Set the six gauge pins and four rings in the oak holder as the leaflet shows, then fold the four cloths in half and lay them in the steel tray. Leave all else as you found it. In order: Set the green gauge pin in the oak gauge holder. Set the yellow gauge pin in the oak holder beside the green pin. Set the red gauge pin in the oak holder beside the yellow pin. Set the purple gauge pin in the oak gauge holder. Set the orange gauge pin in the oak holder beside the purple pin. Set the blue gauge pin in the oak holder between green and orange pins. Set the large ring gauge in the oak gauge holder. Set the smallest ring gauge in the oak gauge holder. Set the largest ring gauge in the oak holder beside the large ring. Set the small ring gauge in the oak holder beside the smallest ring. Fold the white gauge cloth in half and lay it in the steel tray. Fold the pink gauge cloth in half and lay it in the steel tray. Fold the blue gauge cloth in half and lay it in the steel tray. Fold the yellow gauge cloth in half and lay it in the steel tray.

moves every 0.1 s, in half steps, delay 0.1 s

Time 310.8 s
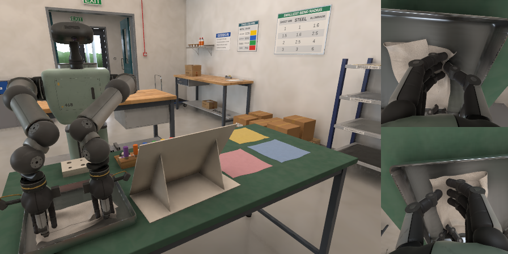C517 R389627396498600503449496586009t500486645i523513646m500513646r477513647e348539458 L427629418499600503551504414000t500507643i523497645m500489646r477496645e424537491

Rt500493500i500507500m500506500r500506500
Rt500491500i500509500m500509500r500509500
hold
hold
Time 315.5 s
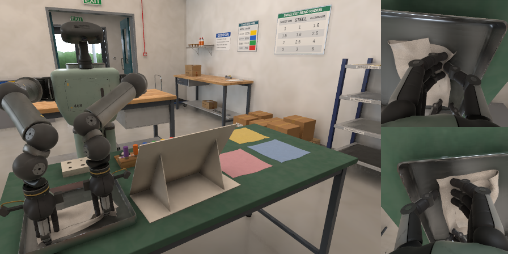C517 R392629392497600505449494586024t500479645i523520646m500520646r477520646e349535446 L427627418498600503551504414000t500507643i523497645m500489646r477497645e442531487

Rt500499500
hold
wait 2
R497500505502500501500
R497502505505500503500t500498501
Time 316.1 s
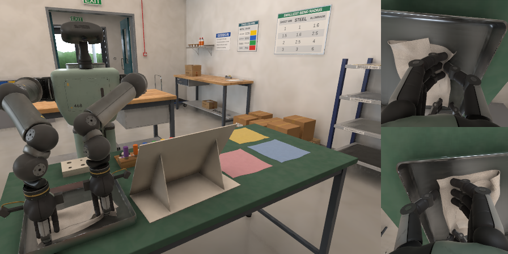C517 R392630392497600505449494586024t500479644i523520646m500520646r477520646e349535446 L427627418498600503551504414000t500507643i523497645m500489646r477497645e442531487

R495504505507500504500
R496506507507500504500
R496506507505500505500
R496508507505500503500
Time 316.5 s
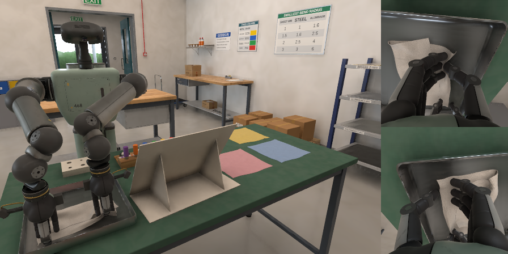C517 R392629392495599509449490586024t500479644i523520646m500520646r477520646e357539450 L427627419498600503551504414000t500507643i523497645m500489646r477497645e442531487

L499498502
hold
Rt500497502
Rt500496502
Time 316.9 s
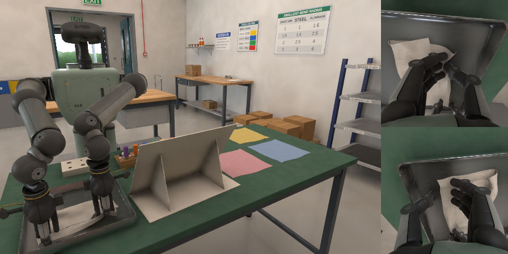C517 R392629392494599510449488585023t500479644i523520646m500520646r477520646e359541451 L427627419498600503551504414000t500507643i523497645m500489646r477497645e442531487

Rt500499501i500499500m500499500r500499500
R494508510t500501500
Rt500505498i500497499m500497499r500497499
Rt500512496i500493498m500494498r500493498
Rt500519493i500490497m500490497r500490497
Rt500517493i500491497m500491497r500491497
Rt500509497i500494499m500494499r500494499
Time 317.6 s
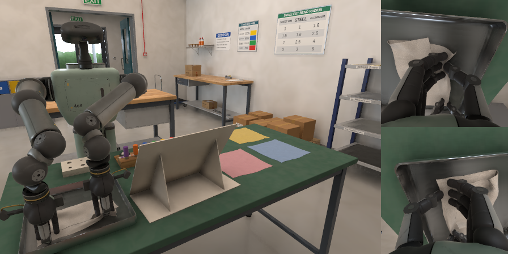C517 R392630392494599511449487585000t500495639i523511644m500511644r477511644e359542451 L427627418498600503551504414000t500507643i523497645m500489646r477497645e442531487

Rt500499502i500499501m500499501r500499501
Rt500491505i500503502m500502502r500503502
Ri500504502r500504502
Rt500492504i500504502m500503502r500504502
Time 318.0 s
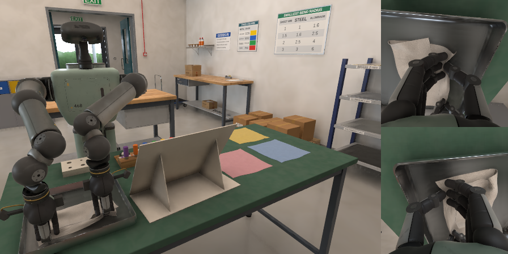C517 R392630392494599511449487585001t500493641i523510644m500511645r477511645e359541451 L427627418498600503551504414000t500507643i523497645m500489646r477497645e442531487

Rt500493504
Rt500493503i500502501
Rt500493503i500502501
Rt500492503
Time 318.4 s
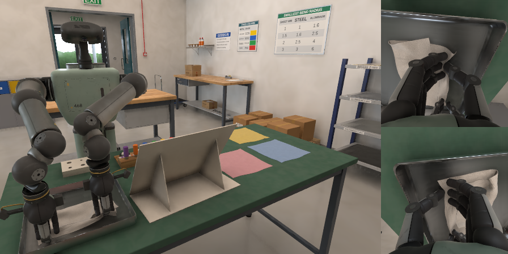C517 R392630392494599511449487585006t500490643i523513646m500514646r477514646e359541451 L427627419498600503551504414000t500507643i523497645m500489646r477497645e442531487

Rt500491503
Rt500490503
Rt500490504
Rt500489504
hold
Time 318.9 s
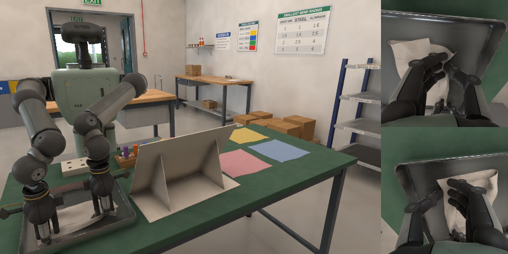C517 R392630392494599511449487585009t500487643i523514647m500514647r477514646e359541451 L427627419498600503551504414000t500507643i523497645m500489646r477497645e442531487

Rt500489504
Rt500489504
Rt500489504
Rt500488504
Rt500495502i500498500m500499500r500499500
R497508505t500501500
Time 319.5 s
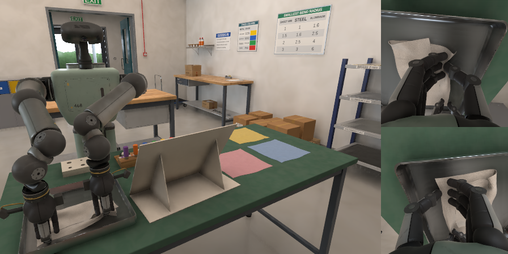C517 R392629392494599511449488585010t500486644i523514647m500514647r477514646e359541451 L427627419498600503551504414000t500507643i523497645m500489646r477497645e441531487

Rt500505498i500497499m500497499r500497499
Rt500507497i500496498m500496498r500496498
Rt500507498m500496499r500496499
Ri500497499m500497499
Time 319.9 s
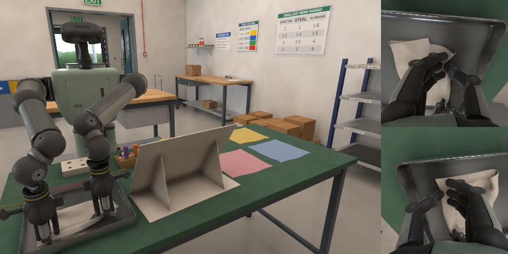C517 R392630392494599511449488585002t500491642i523511645m500511645r477511645e360541451 L427627418498600503551504414000t500507643i523497645m500489646r477497645e442531487

hold
Ri500498500m500497500r500498500
Rt500503499
Ri500498500
Rm500497499r500499500
Rt500504499
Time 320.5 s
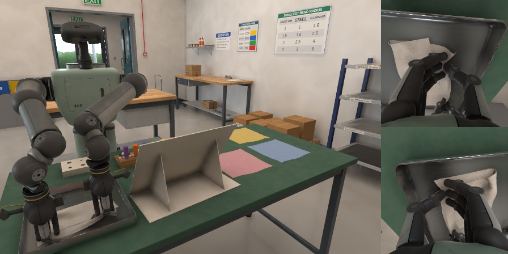C517 R392630392494599511449487585000t500493642i523508645m500509646r477508645e359541451 L427627418498600503551504414000t500507643i523497645m500489646r477497645e442531487

Rr500499500
Ri500499500m500497499
Ri500498500m500496499r500499500
hold
R496500507t500503499i500499500m500497499 Lt500495498i500499500
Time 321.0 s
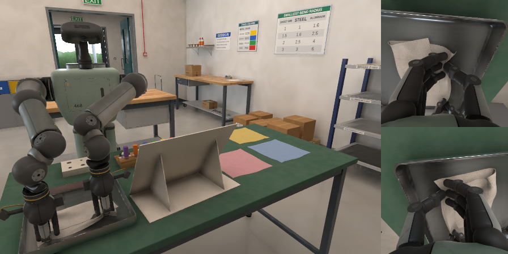C517 R392630392494599511449487585000t500494642i523507645m500509646r477507645e359541451 L427627418498600503551504414000t500507643i523497645m500489646r477497645e442531487

R496498507498500499500t500500501i500501501m500498500r500501501 L501498502t500499500i500497501m500504499r500497501
R496494507495500497500t500494502i500505501m500502501r500504501 Lt500505501i500493502m500500499r500493502
R496488507495500497500t500492502i500506501m500503501r500505501 L502498499t500507502i500492502m500499500r500492502
R496484507495500497500t500492502m500504501r500505501 L502498499t500507501i500494501r500494501
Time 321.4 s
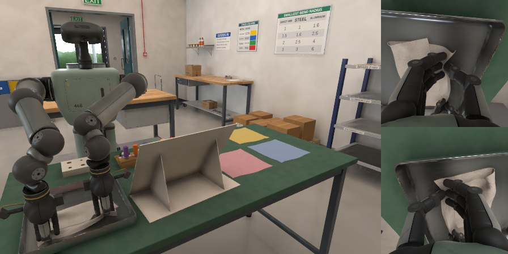C517 R392630393494599509449489585000t500493643i523508646m500509646r477508646e356539450 L427627418498600503551504414001t500508644i523494646m500489647r477494646e441531487

R498484507495500497500t500493501i500505500m500505500r500505500 L502498499t500507500i500494500m500496500r500494500
R498486507495500497500t500496500i500503500m500503500r500503500 L504498499t500503500i500497500m500498500r500497500
R498488507t500495500i500505501m500505500r500505500 L505496496t500505500i500495500m500495500r500495500
R496490507498500499500t500497500i500503500m500503500r500503500 L505496496498500499500t500503500i500497500m500497500r500497500
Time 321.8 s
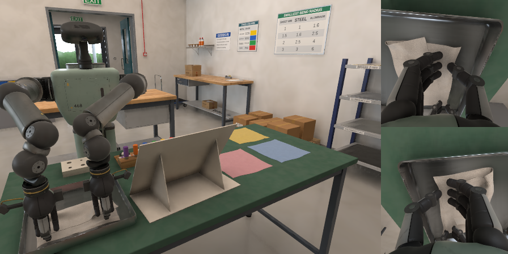C517 R392627393496600506449493586011t500485645i523514646m500514647r477513646e349534446 L428627417498600503551504414010t500515645i523487646m500487646r477487646e440532487

R498490507497500497500t500495500i500505500m500505500r500505500 L505496496t500506500i500495500m500494500r500494500
R497488505497500497500t500497500i500503500m500502500r500503500 L503494497t500503500i500497500m500497500r500497500
R497486505498500499500t500494500i500505500m500505500r500505500 L502492499t500505500i500495500m500495500r500495500
R498484509t500497500i500502500m500503500r500503500 L501488502t500503500i500497500m500497500r500498500
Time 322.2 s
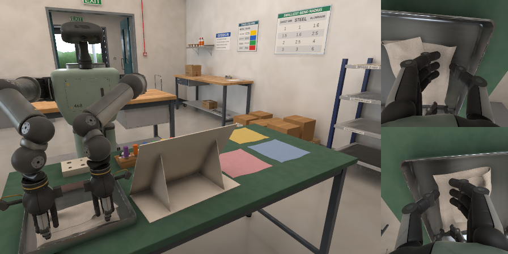C517 R391625393498600504449496586020t500481645i523518646m500518647r477518646e344532445 L429626415498600502551503414020t500519645i523482647m500482646r477482647e438532486

R498482509498500501500t500495500i500505500m500505500r500505500 L501482504t500505500i500495500m500495500r500495500
R495478512t500498500i500503500m500503500r500502500 L500476506t500503500i500497500m500497500r500497500
R494474514498500499500t500495500i500505500m500505500r500505500 L498470507498500499500t500505500i500495500m500495500r500495500
R494474514t500497500i500502500m500502500r500502500 L498468507t500503500i500497500m500498500r500497500
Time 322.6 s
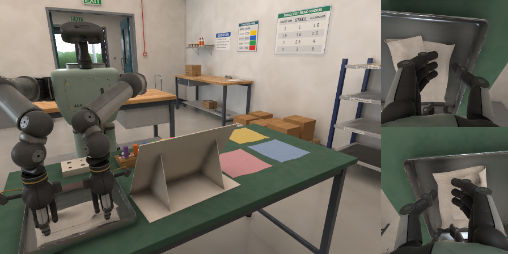C517 R391621395498600502449497586029t500476645i523522646m500523647r477522646e341529444 L429623415498600502551503414028t500524645i523478647m500478646r477478647e438530487

R492478517t500494500i500505500m500505500r500505500 L498472509t500505500i500495500m500495500r500495500
R490486517t500494500i500505500m500505500r500505500 L497480511t500506500i500495500m500495500r500494500
R491490519i500505500r500505500 L494488516m500495500
R490492524498500499500 L490492524i500497500
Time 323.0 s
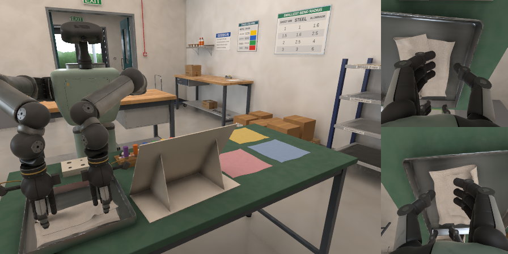C517 R389617397499600501449498586039t500471645i523527646m500527647r477527647e335525443 L428617416499600501551502414038t500528645i523473647m500473646r477473647e440526488

R487492527e472484497 L485492529r500499500
R483492530e475478501 L481494536
R482494532e475488499 L477496544498500501500
R482494534 L476494546
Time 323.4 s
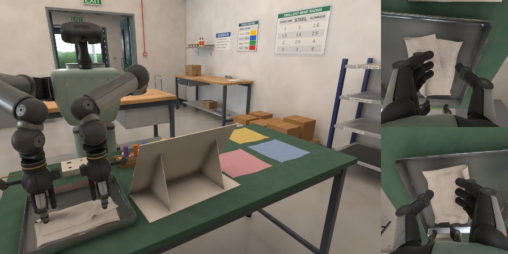C517 R387616402500600500449500586043t500468645i523530646m500530647r477530647e328521442 L425616421499600501551501414044t500532645i523470647m500470646r477470647e446522490

R482494534 L474494547
R484496532 L473496545500500500500
R483496530 L475496544
R485496527 L476496542
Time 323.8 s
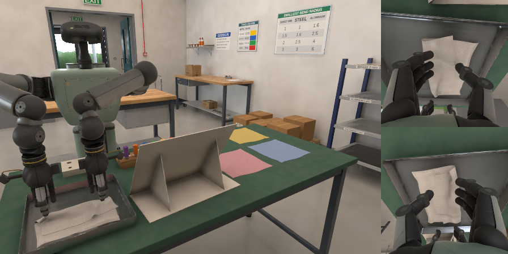C517 R383615409500600500449500586044t500468645i523530646m500530647r477530647e321519442 L419615431500600500551500414044t500532645i523470647m500470646r477470647e454519493

R488496524 L481498536500500500500
R491496519499500498500 L485498529
R494498514 L491498519
L495498512
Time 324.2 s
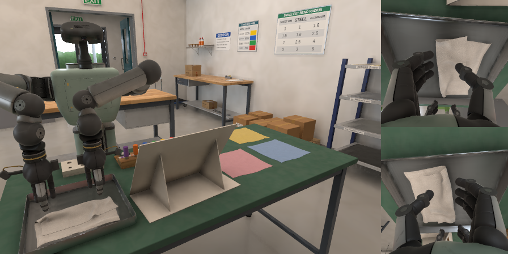C517 R380615414500600500449500586044t500468645i523530646m500530647r477530647e316519442 L415615438500600500551500414044t500532645i523470647m500470646r477470647e457519495

hold
hold
R501498504
hold
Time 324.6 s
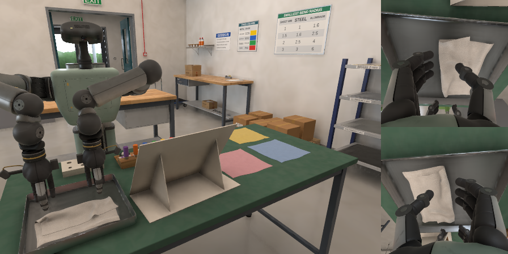C517 R380615414501600500449500586044t500468645i523530646m500530647r477530647e315519442 L414615439500600500551500414044t500532645i523470647m500470646r477470647e457518495

hold
hold
R502498499 L500498500
hold
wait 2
